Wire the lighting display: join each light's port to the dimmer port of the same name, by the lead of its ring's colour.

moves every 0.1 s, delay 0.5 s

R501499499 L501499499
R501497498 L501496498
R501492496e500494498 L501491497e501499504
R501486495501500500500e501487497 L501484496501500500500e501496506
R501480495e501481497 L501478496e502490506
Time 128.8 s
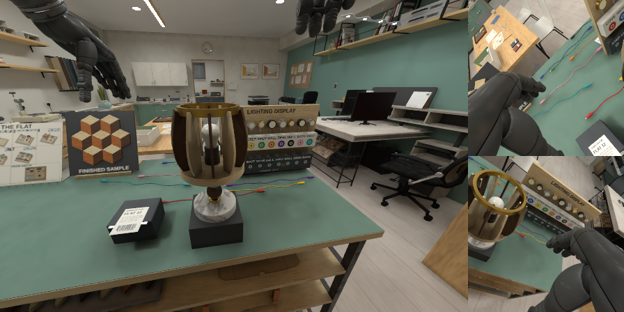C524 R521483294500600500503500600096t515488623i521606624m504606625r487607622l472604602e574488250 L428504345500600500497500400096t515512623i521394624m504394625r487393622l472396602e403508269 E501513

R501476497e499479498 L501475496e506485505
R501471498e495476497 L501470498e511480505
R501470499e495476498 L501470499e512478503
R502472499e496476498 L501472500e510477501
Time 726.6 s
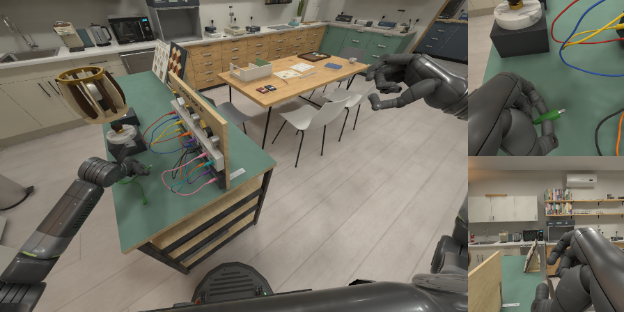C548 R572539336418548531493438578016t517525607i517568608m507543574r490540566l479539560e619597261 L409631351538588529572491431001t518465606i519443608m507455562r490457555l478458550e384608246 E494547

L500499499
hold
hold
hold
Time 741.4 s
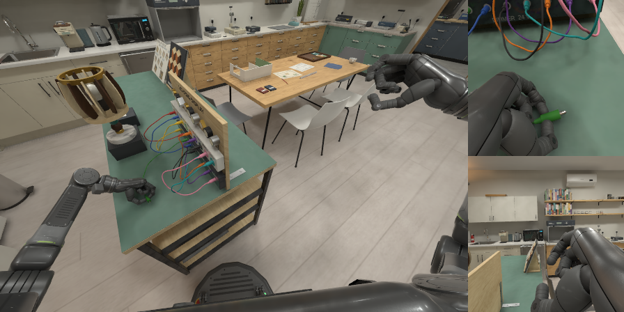C548 R572539336418548531493438578016t517525607i517568608m507543574r490540566l479539560e620598262 L410653328538587469437500422000t518465606i519444608m506455563r490459556l478458551e386608251 E494547

L501447505499480502500t502488493i498512493
L504450513499479502500t504487492i495511492
L509457525499479501500t505484490i496514490
L512464536499480501500t505481488i500517488
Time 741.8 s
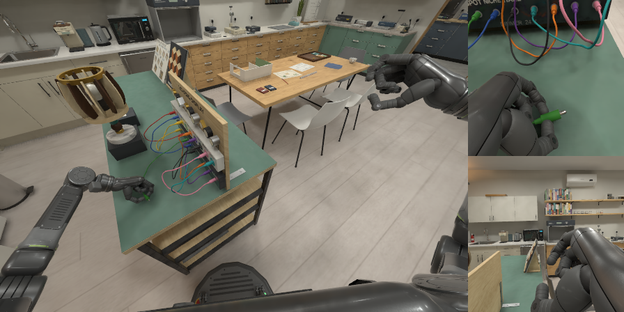C548 R572539336418548531493438578016t517525607i517568608m507543574r490540566l479539560e620597261 L410644328541587473446500416001t518466606i523444608m506455562r490457556l478458550e382606246 E494547

L515471543499480501500t503485492i501513492
L516475547499479502500t502488494i501511494
L517478547499479502500t502487493i502512493
L516479547499479502500t503484491i501515490
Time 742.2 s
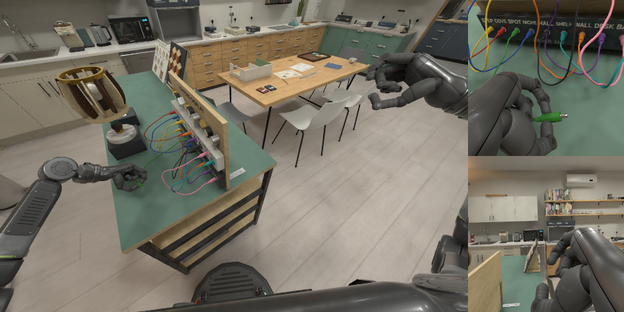C548 R572538336418548531493438578016t517525607i517568608m507543574r490540566l479539560e620597262 L411625334544588484471497404001t518466606i520445608m506455562r490457556l478458550e377600244 E494547

L516479546499479501500t504481488i498517487
L517479546499479501500t504479486i502519485
L517480547498479501500t503477485i504520485
L518484547498479502500t503475483i506522483
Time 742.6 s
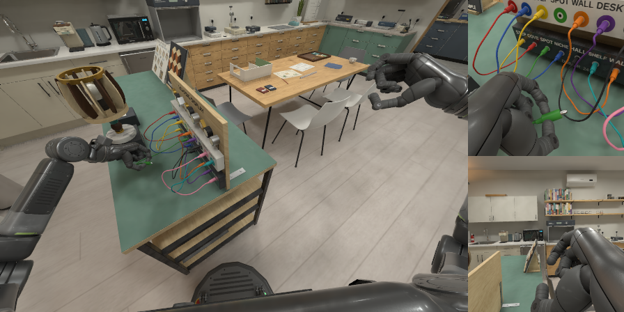C548 R572539336418548531493438578016t517525607i517568608m507543574r490540566l479539560e620597261 L418615351545589495498495400001t518466607i525445608m506455562r490457556l478458550e381599258 E494547

L520494544498479502500
L522505539499480501500
L520514527499484501500
L514518514499488501500
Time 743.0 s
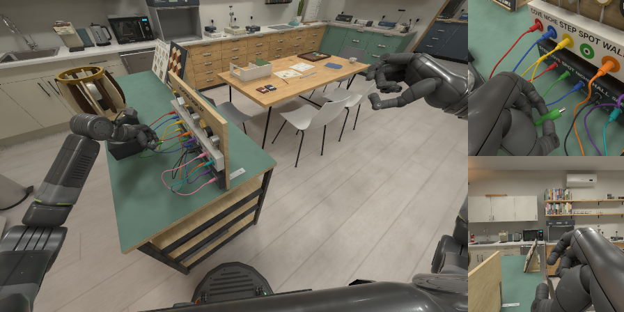C548 R572539336418548531493438578016t517525607i517568608m507543574r490540566l479539560e620597261 L424607370544590505526493404001t520465606i519445608m506455562r490457556l478458550e391597275 E494547

L506513504t502478485i505521484
Lt501481489i504518488m500500499r500499499
Lt501486492i503514491m500499498l500500499
Lt500489494i502511493m500500499
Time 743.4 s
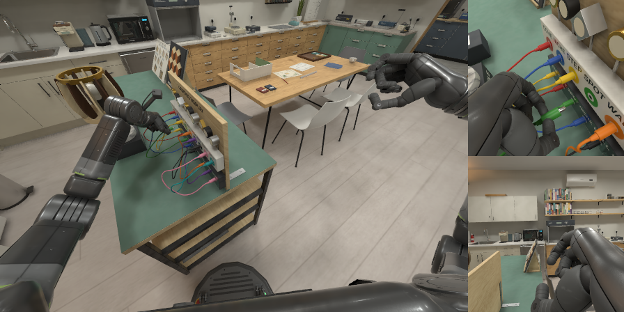C548 R572539336418548531493438578016t517525607i517568608m507543574r490540566l479539560e619597261 L432608386540591514550491414000t520465606i519444608m506455562r490457556l478458550e403594288 E494547

hold
Lm500500501l500500501
Li497512492r499500501
hold
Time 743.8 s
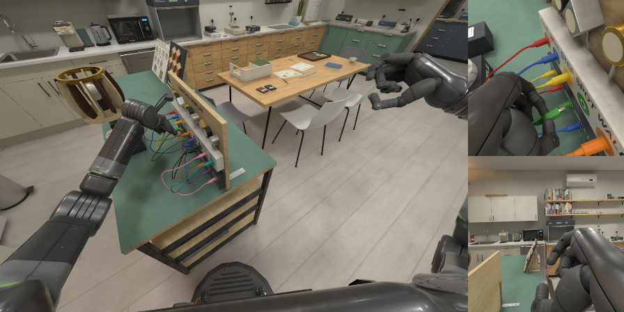C548 R571539336418548531493438578016t517525607i517568608m507543574r490540566l479539560e620597261 L434611387538591515555491417001t520465606i519444608m506455561r490456555l478458550e406595289 E494547

hold
hold
Lt504488493m500501501
hold
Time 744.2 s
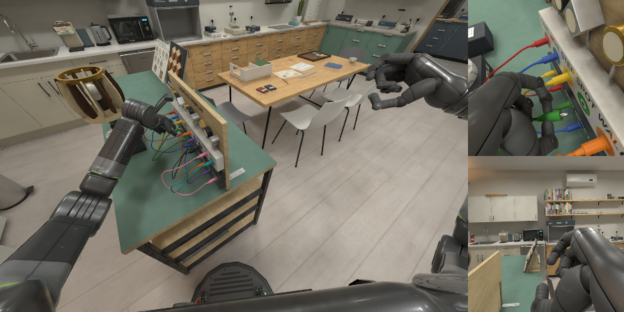C548 R572539336418548531493438578016t517525607i517568608m507543574r490540566l479539560e619597261 L434611387538591515555491417001t518466606i525445608m506454561r490456555l478458550e406595289 E494547

L501501501499498501500
L504503505498496503500
L506503507498496504500
L505502506498497504500
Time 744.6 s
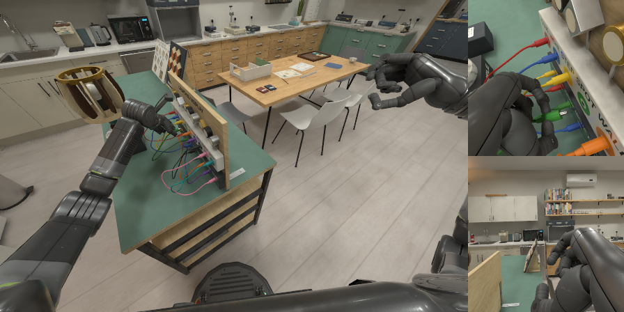C548 R572539336418548531493438578016t517525607i517568608m507543574r490540566l479539560e619597261 L434611387538591515555491417001t518466606i522445608m506454562r489456556l477458551e406595289 E494547

L502501503499498503500t500487493i499513492
Lt500484491i500515490r500501500
Lt501481489i501518488
Lt502479487i503520486
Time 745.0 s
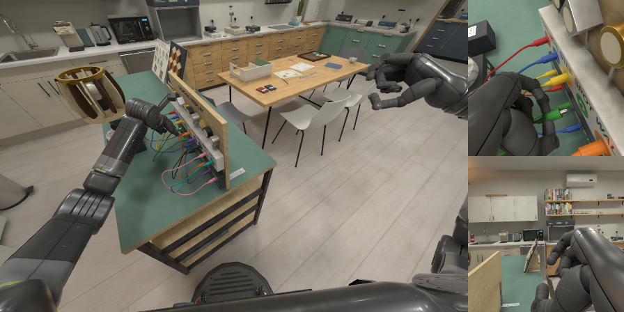C548 R572539336418548531493438578016t517525607i517568608m507543574r490540566l479539560e620597261 L435612389535593515558491419001t520466606i522444608m506455563r489456556l477458551e409594292 E494547

Lt503477485i505522484
Lt503474482i506524481
hold
hold
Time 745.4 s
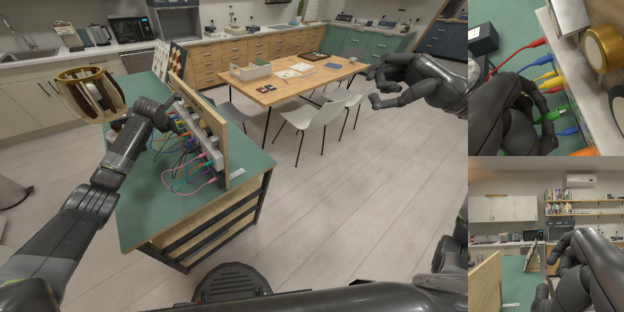C548 R572539336418548531493438578016t517525607i517568608m507543574r490540566l479539560e619597261 L436613390532594515560492420000t518465606i519444608m506455563r489457556l477458551e410593293 E494547

hold
hold
hold
L501496497500502500500
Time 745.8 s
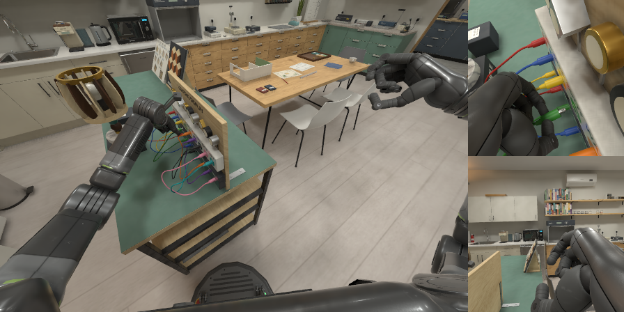C548 R571539336418548531493438578016t517525607i517568608m507543574r490540566l479539560e619597261 L436613390532594515560492420000t518465606i519445608m506455563r489457556l477458551e410593293 E494547

L502494496500504500500
L503494497500505500500t503476484i506523482
L503495498t502479487i504520486m500499499r500499499l501500499
L504496500t501483491i503516490m500499498r500499498l500500499
L505497502t501487493i503513492
L505499503m501500500r500500499
L504499503m500500501r500500501l501500501
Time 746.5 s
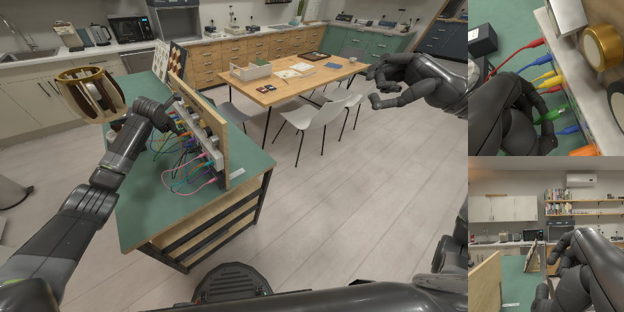C548 R571539336418548531493438578016t517525607i517568608m507543574r490540566l479539560e619597261 L437612389532594514557492418000t518465606i519445608m506455563r489457556l477458551e409593293 E494547

L504498502500500500500
L504497502
L504497501500500500500t502485492i503515491
L505497501t503482490i504517489m500501501
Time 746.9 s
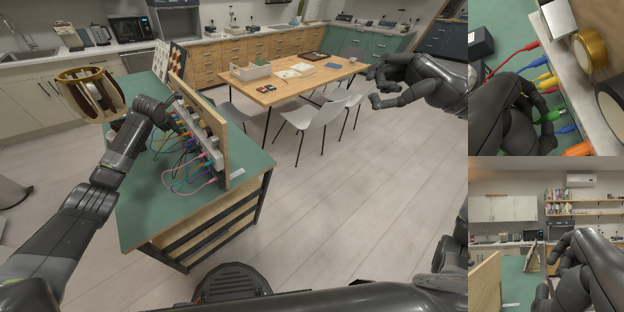C548 R572539336418548531493438578016t517525607i517568608m507543574r490540566l479539560e619597261 L438611390532594513555492417001t518465606i519445609m506454561r490456554l477458550e411592294 E494547

Lt503480488i504519487
L504498501500500500500t504478486i505521485
L504498500t505476484i506523482
Lt505474482i506525480
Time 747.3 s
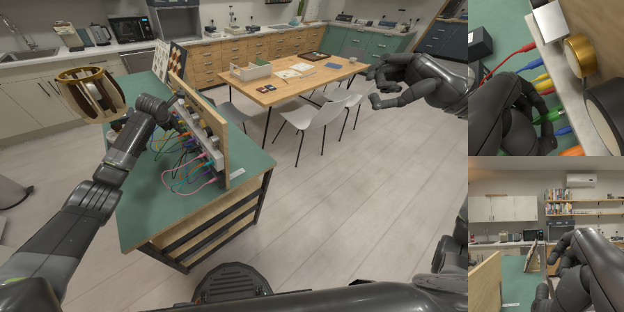C548 R572539336418548531493438578016t517525607i517568608m507543574r490540566l479539560e620597261 L440611391532594513556492417001t517465606i519444609m506454562r490456556l478458551e412592295 E494547

hold
hold
hold
L507497501500499500500
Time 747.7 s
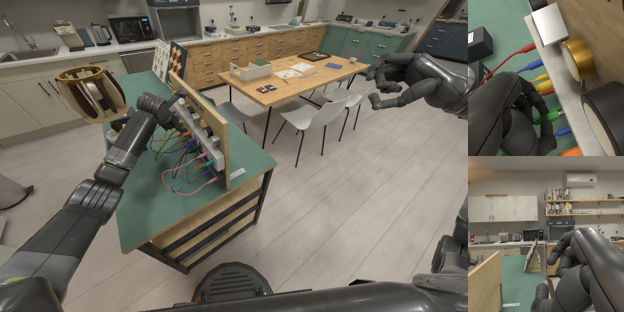C548 R572539336418548531493438578016t517525607i517568608m507543574r490540566l479539560e620597261 L440610392532594512556492418000t517465606i519445609m506455563r490456556l478458551e413591295 E494547

L510496502500498500500
L512495503501498500500
L514495503
L514495503501500500500
L514496503
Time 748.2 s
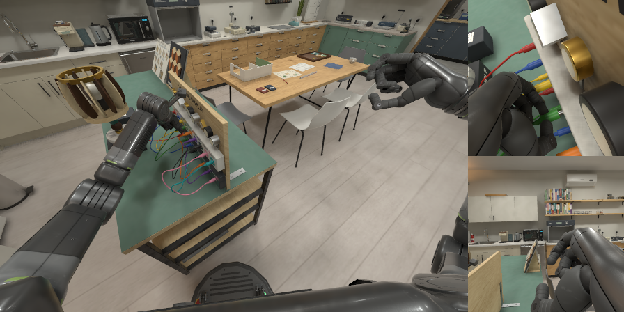C548 R572539336418548531493438578016t517525607i517568608m507543574r490540566l479539560e620597261 L440610391532594512556492418000t517465606i519444609m506455563r490456556l478458551e413591295 E494547

hold
L511496502
hold
hold
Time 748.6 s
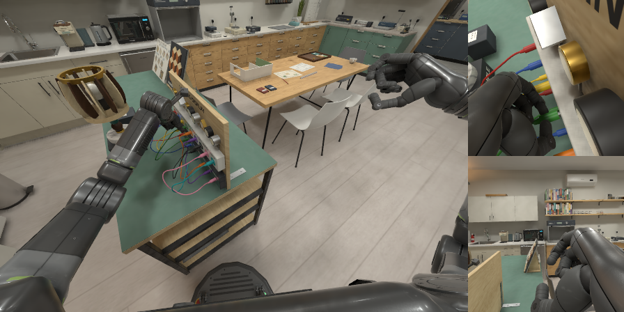C548 R572538336418548531493438578016t517525607i517568608m507543574r490540566l479539560e621597262 L442610392531594514559492420000t515464606i518444609m506455563r490456556l478458551e416591297 E494547

hold
L504497500501503499500
L498498499501504499500
L497498498
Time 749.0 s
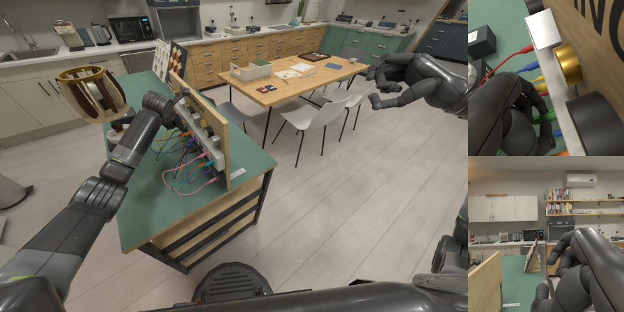C548 R572538336418548531493438578016t517525607i517568608m507543574r490540566l479539560e621597262 L443610393531594514560492420000t516464606i518444609m506455563r490456556l478458551e416591297 E494547

L498498499
L499498499500501500500
hold
hold
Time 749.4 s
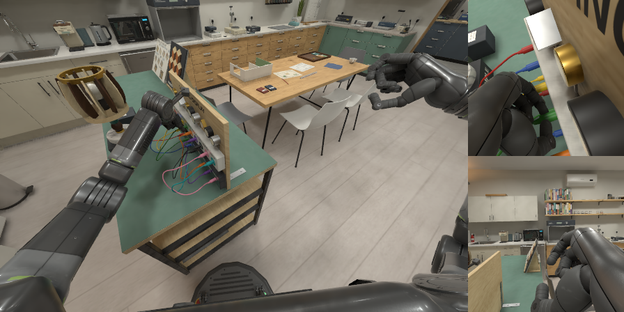C548 R572538336418548531493438578016t517525607i517568608m507543574r490540566l479539560e620597261 L442610392532594513558492419000t516465606i518444609m506455563r490456556l478458551e414591296 E494547

Lt502486492i503514491
L499498499t499500500i500501500
Lt500501500i500499500
Lt500501500i500498500
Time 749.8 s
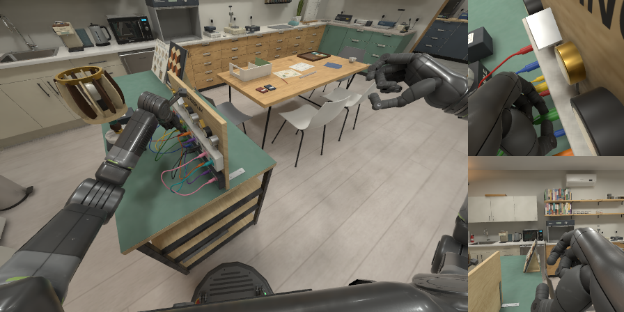C548 R572539336418548531493438578016t517525607i517568608m507543574r490540566l479539560e619597261 L441610392532594513557492418000t517465607i518444609m506455563r490456556l478458551e413591295 E494547

Lt500502499i500498499
Lt500503499i500498499
Lt500507500i499492499m500501504r500502503l501502503
Lt500505500i499494499m500502507r500501503l500501503
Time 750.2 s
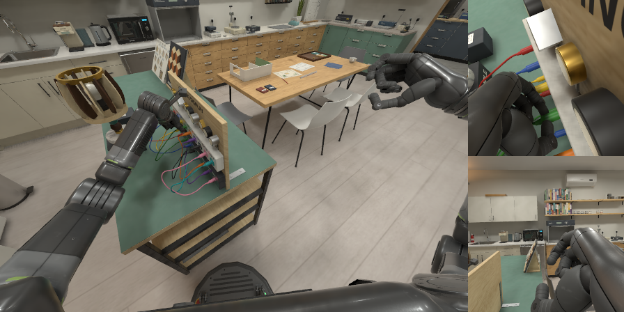C548 R572539336418548531493438578016t517525607i517568608m507543574r490540566l479539560e619597261 L441609392532594513556492418003t517467607i518443610m506455563r490456556l478458551e413591296 E494547

Lt500501500m500501509r500501505l500501503
Lr500501503l501502505
Lt500498500m500499505r500503504l501502505
Li500501500m500500502r500502504
L497493498501501500500m500500502r500501505
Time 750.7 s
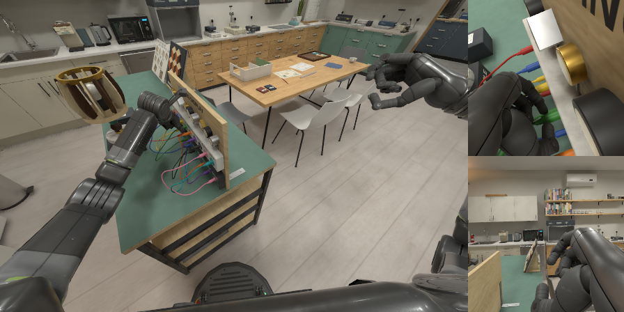C548 R571539336418548531493438578016t517525607i517568608m507543574r490540566l479539560e619597261 L441610392532594513556492418010t517471607i518438608m506456565r490457557l478459552e413591295 E494547

L494484496502502499500r500500502l500500502
L486475491505503497500r500500502
L476470484506504496500
L466472477507506495500
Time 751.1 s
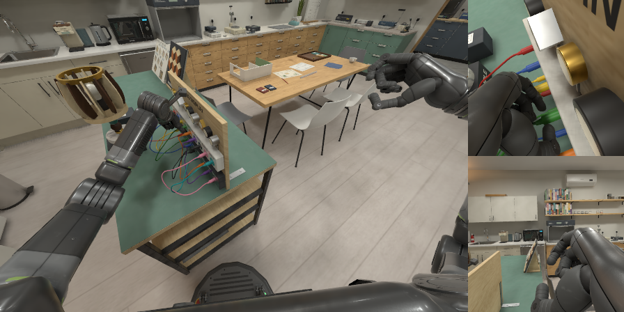C548 R571539336418548531493438578016t517525607i517568608m507543574r490540566l479539560e619597261 L441610392532594513556492418010t517471607i517435608m506457573r490460562l479461557e413591295 E494547

L459479473508506495500
L456487471508507495500
L455491470508507495500e462507461
L460493473506506495500
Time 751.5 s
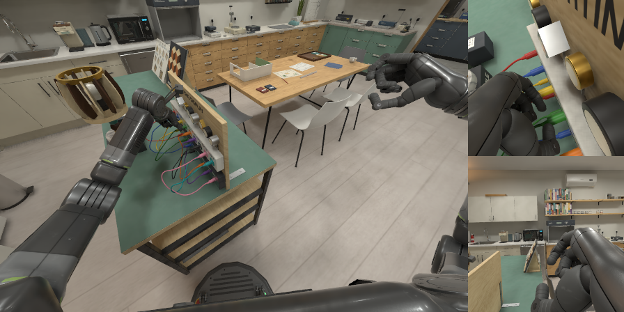C548 R571539335418548531493438578016t517525607i517568608m507543574r490540566l479539560e619597261 L438603390534593516554494416009t517470607i518436608m506457574r490460566l478461560e407591293 E494547

L469495479505504496500
L482497487503503497500
L492498494
hold
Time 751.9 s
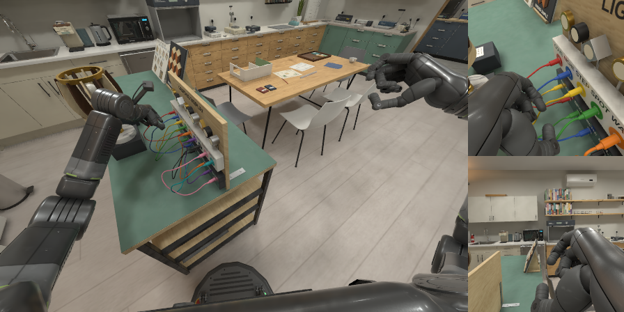C548 R572539336418548531493438578016t517525607i517568608m507543574r490540566l479539560e620597261 L423596380542588522546500411009t517470607i518436608m506457574r490460566l478461560e394594280 E494547

L500499500
hold
hold
hold
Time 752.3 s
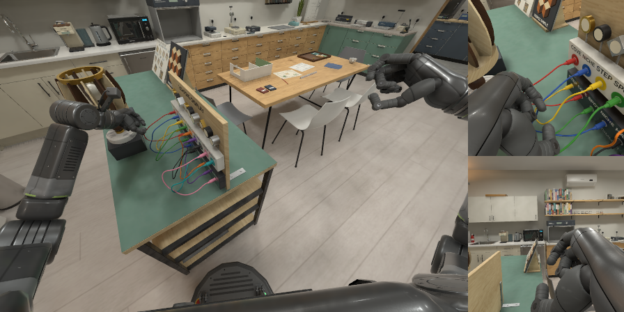C548 R572539336418548531493438578016t517525607i517568608m507543574r490540566l479539560e620597262 L412594373547585525542504409009t517470607i518436608m506457574r490460566l478461560e387595272 E494547

hold
hold
hold
hold
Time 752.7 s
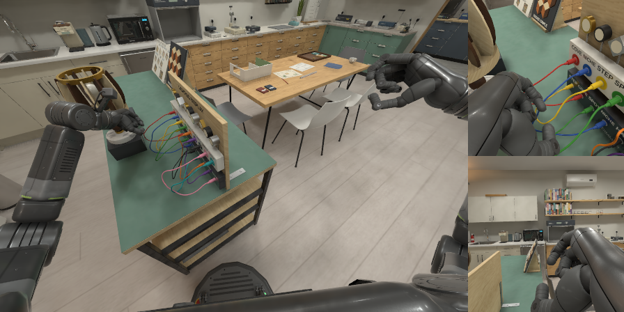C548 R572539336418548531493438578016t517525607i517568608m507543574r490540566l479539560e620597261 L412594373547585525541503409009t517470607i518436608m506457574r490460566l478461560e387595272 E494547

hold
hold
hold
hold
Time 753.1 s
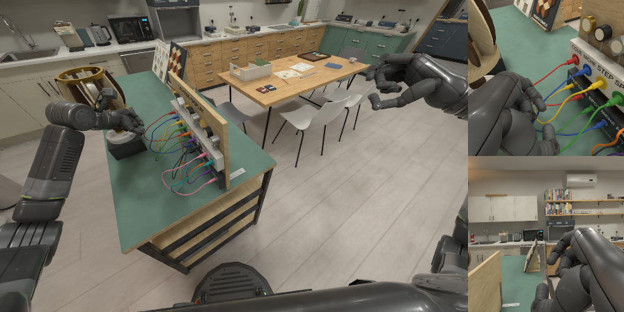C548 R572539336418548531493438578016t517525607i517568608m507543574r490540566l479539560e620597261 L412594373547585525541503409009t517470607i518436608m506457574r490460566l478461560e387595272 E494547

hold
hold
hold
hold
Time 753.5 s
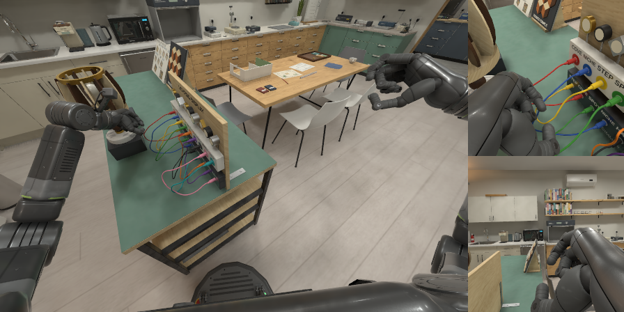C548 R572539336418548531493438578016t517525607i517568608m507543574r490540566l479539560e620597261 L412594373547585525541503409009t517470607i518436608m506457574r490460566l478461560e387595272 E494547

done
